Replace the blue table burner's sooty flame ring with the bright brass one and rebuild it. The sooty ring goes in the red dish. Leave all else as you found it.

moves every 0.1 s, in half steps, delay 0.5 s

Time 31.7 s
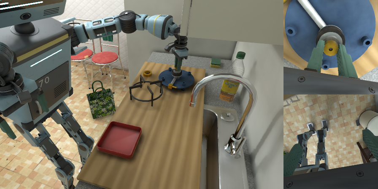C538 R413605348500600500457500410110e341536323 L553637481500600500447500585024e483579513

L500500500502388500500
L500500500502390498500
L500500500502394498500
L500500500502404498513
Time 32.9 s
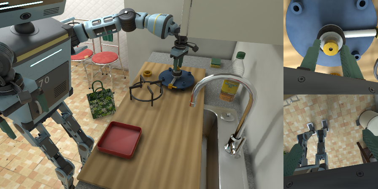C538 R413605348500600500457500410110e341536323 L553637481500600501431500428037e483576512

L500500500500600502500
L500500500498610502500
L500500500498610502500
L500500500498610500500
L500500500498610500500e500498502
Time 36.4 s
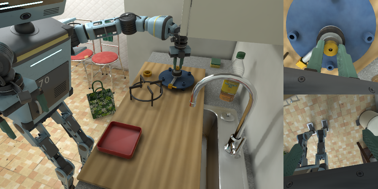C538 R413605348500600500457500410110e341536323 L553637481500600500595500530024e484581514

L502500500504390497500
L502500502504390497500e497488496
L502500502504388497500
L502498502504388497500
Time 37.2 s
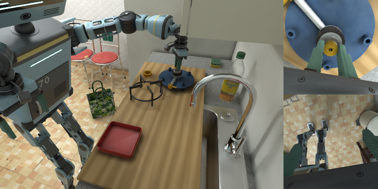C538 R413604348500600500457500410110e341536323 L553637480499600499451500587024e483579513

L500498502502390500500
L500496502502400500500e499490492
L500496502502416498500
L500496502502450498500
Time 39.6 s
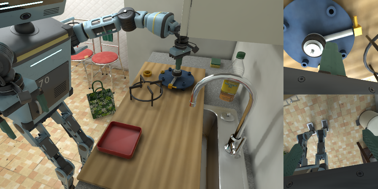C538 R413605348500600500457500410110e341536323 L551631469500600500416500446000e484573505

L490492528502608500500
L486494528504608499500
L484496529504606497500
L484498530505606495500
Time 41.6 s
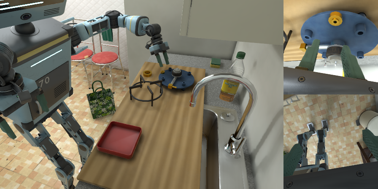C538 R413605348500600500457500410110e341536323 L536639493531579447586501551040e453591564

hold
hold
hold
L498504500500514500496
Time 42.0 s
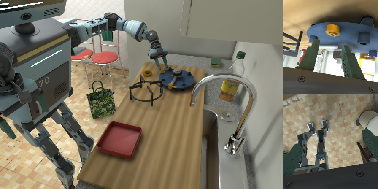C538 R413605348500600500457500410110e341536323 L535645494529560425593501536040e451594566

L496510501500526500500
L498516500500528500500
L498516500500526500500
L498514500500516500500
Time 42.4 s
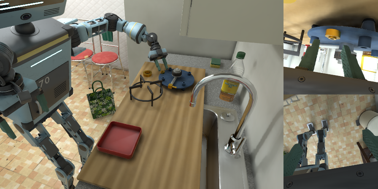C538 R413605348500600500457500410110e341536323 L535646494529557423593500536040e451594566

L500510500
hold
hold
L500500500500500500464
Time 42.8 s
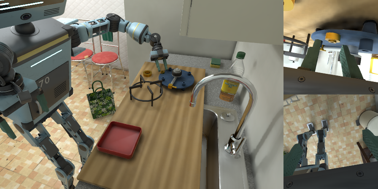C538 R413605348500600500457500410110e341536323 L535648494516557420598500519036e457595561

hold
hold
hold
hold
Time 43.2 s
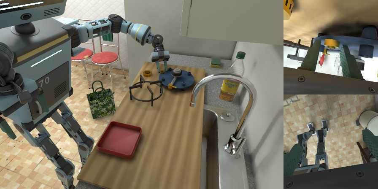C538 R413605348500600500457500410110e341536323 L535650494512557419599500514036e458595560

hold
L500494500508502503500
L498486502521504503500
L493486511535508503500
L489490526545512506500
L489494534549512505500
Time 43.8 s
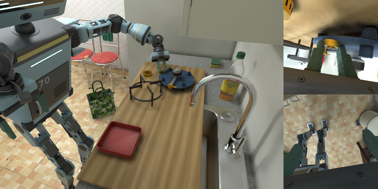C538 R413605348500600500457500410110e341536323 L535650494512557419599500514024e458595560

L489496536551512503500
L487500534553512501500
L487502534553512501500
L487506536551512501500e516474482
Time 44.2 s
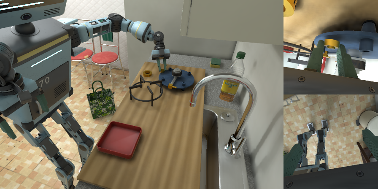C538 R413605348500600500457500410110e341536323 L533647496505575434600500508024e459592559

L487508536550514499500e516478482
L487508536550514497500
L485514536552512497500
L487512534552512493500
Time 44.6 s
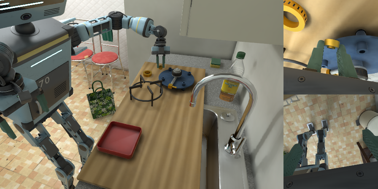C538 R413605348500600500457500410110e341536323 L530648504500594467600500499024e461588557

L487516536550512493500
L487522536550512493500
L489524534547512491500
L493524523537510493500
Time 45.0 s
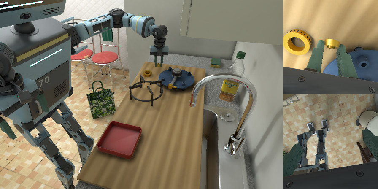C538 R413605348500600500457500410110e341535323 L527650512500600505599500490024e464584553

L497522510525508494500
L499518504514504498500
L498512500
hold
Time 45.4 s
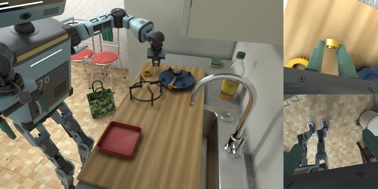C538 R413605348500600500457500410110e341535323 L524655520508591541598500481024e467584550

hold
hold
L500502500
L500504500
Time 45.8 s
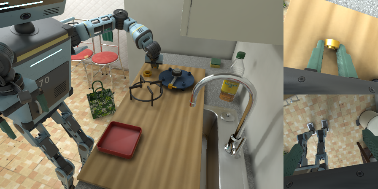C538 R413605348500600500457500410110e341535323 L524658522512585552597500477024e469585547

L500504500
L500502500500500500520
hold
hold
hold
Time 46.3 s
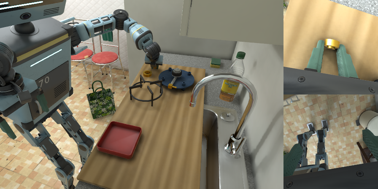C538 R413605348500600500457500410110e341535323 L524659522512585551597500477024e469586547

L500500500498500500500
L500498500490500501500
L500494500478500505500
L500492502463500509500
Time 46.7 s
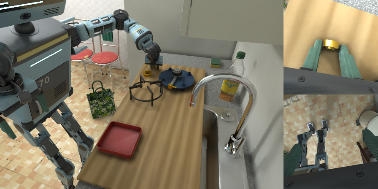C538 R413605348500600500457500410110e341535323 L524660522512585551597500477044e469586547

L501492504449500513500
L501492504443500514500
L498492502443500512500
L498494502443498512500
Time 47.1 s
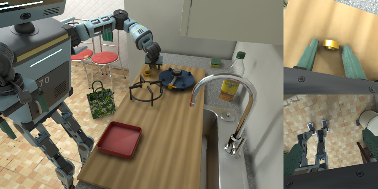C538 R413605348500600500457500410110e341536323 L524659521511588547597500477044e467586550

L500494502443498514500
L500496502443500514500
L498498502443500514500
L498498502443500514500
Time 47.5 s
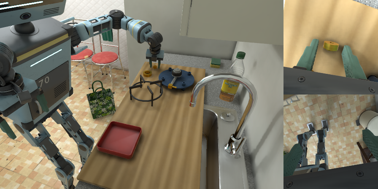C538 R413605348500600500457500410110e341536323 L524657522502599511597500477044e459588559

L498498500441500514500
L500498498441500514500
L500500498445500512500
L500500498457500508500
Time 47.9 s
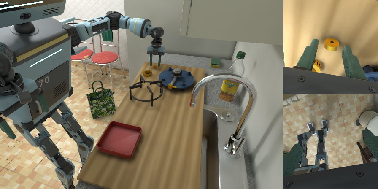C538 R413605348500600500457500410110e341536323 L524656522493595469597500477044e455591562

L500500500471500506500
L500500498484500502500
hold
hold
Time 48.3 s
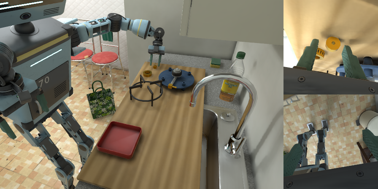C538 R413605348500600500457500410110e341536323 L524655523483568429597500477044e459596559

hold
hold
hold
L500500502500500502500
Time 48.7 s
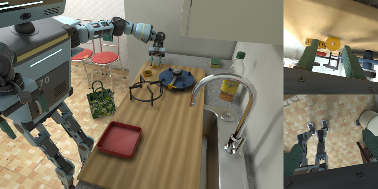C538 R413605348500600500457500410110e341535323 L524656523482557420597499477044e462599556

L500502502
hold
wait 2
L501508496
L503514494
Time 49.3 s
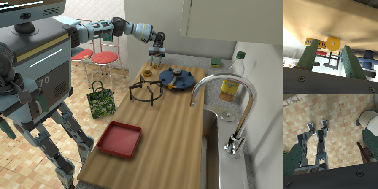C538 R413605348500600500457500410110e341535323 L524656523481557420597500477044e462599555

L503514495
L502510500
L500506500
hold
hold
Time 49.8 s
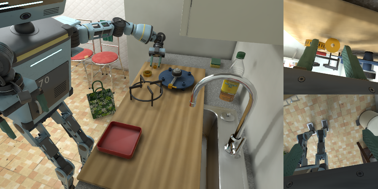C538 R413605348500600500457500410110e341535323 L524657522481557420597500477044e463600555

L500504500502500500460
L500504500502500500460
L500504502500500502460
hold
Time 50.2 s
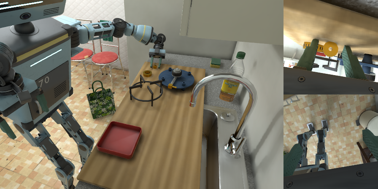C538 R413605348500600500457500410110e341535323 L525658522482557420597500477044e463600554

hold
L498504500502500500500
hold
hold
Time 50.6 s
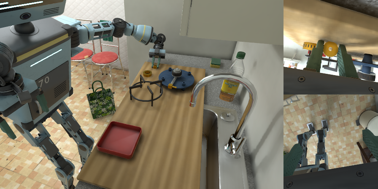C538 R413605348500600500457500410110e341536323 L525658522481557420597500477024e464600554

hold
L500500502512500498500
L500498502524500497500
L498496502539500493500
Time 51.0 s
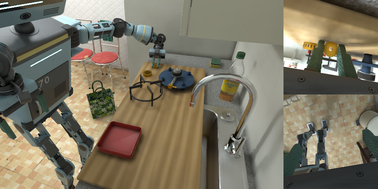C538 R413605348500600500457500410110e341535323 L525658522482557420597499477024e463600554

L498494502553500489500
L500492502559500486500e471466526
L502494502559502486500
L503496504559502486500
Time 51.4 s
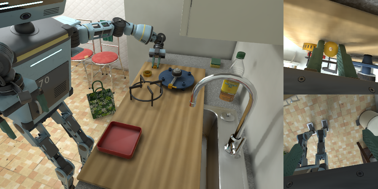C538 R413605348500600500457500410110e341536323 L525658522482564425597500477024e462598556

L503498504559500486500
L503498504561500486500
L501498504561500486500
L500500502559500486500
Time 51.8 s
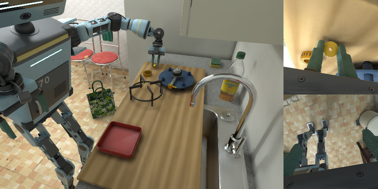C538 R413605348500600500457500410110e341536323 L524657522491592463597500477024e456591562

L502502502559500486500e535482465
L502504502561500486500
L500504502557500486500e542500454
L500508500545500490500
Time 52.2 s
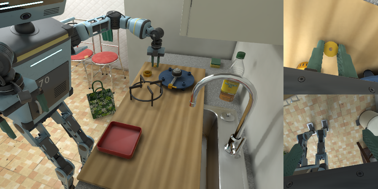C538 R413605348500600500457500410110e341536323 L524657523500600501597500477024e458589560

L500508500529500492500
L500508500514500496500
L498508500
hold
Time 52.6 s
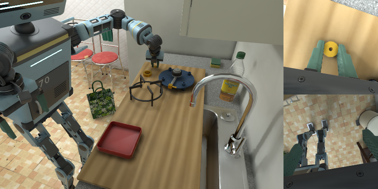C538 R413605348500600500457500410110e341536323 L524658523510589544597500477024e466587551

L500504500500500500516
hold
hold
hold
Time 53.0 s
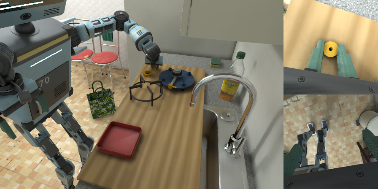C538 R413604348500600500457500410110e341536323 L524660523513582556597500477024e469587547

hold
hold
L500496502498500502500
L500488500494500503508
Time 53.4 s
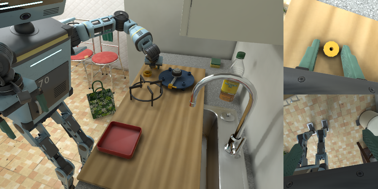C538 R413605348500600500457500410110e341536323 L524660523514582556597499477040e469587547

L503470495486500504500
L506454487478500505500
L514442472471500508500
L526436456465500509500
L542434436463500509500
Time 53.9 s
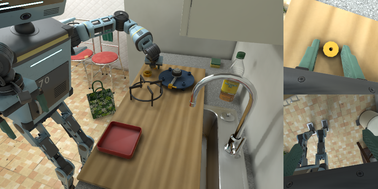C538 R413605348500600500457500410110e341536323 L524658523512584553597500477048e469587548

L555438418463500509500
L564448406465500509500e543474429
L567460404469500506500
L568476406475498506500
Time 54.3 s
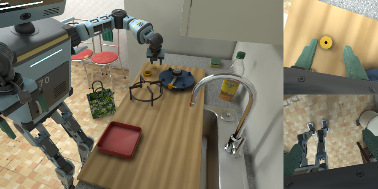C538 R413604348500600500457500410110e341536323 L527646517508593536597500477048e467584550

L563490415480498505500
L551502430488500502500
L539510448
L524514470498500500500
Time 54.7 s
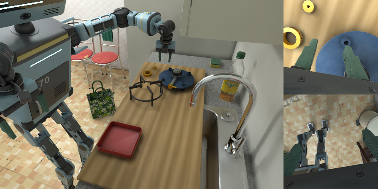C538 R413604348500600500457500410110e341535323 L541634498502599511597500477048e476579536

L512514486
L505510495500500498500
hold
hold
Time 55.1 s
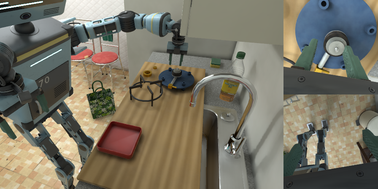C538 R413605348500600500457500410110e341535323 L552634482500600501597501477048e483581516

L499512504
L499522504
L499524504500502500500
L500516502500504500460
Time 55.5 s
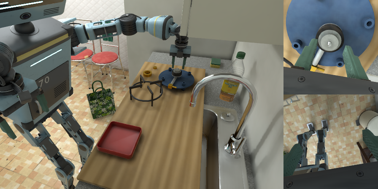C538 R413605348500600500457500410110e341535323 L554636480500600500597500477048e484582513

L500508500500502500460
L500502498500498500460
L500500498500496500467
hold
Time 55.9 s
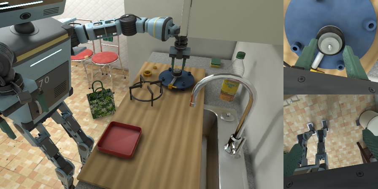C538 R413605348500600500457500410110e341535323 L554639481500600500597500477048e484584514

hold
hold
hold
L502488500
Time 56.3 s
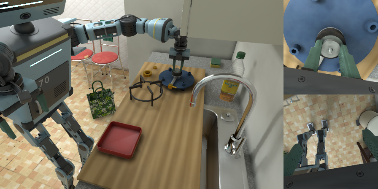C538 R413605348500600500457500410110e341535323 L554640481500600500597500477031e484584514

L502476500
L500462498
L499454496
L498460486
L496472472
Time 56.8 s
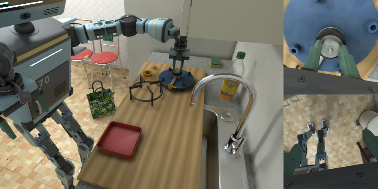C538 R413605348500600500457500410110e341535323 L554640481500600500597500477031e484584514

L488486445500500500500
L483496420
L479508406
L479518404
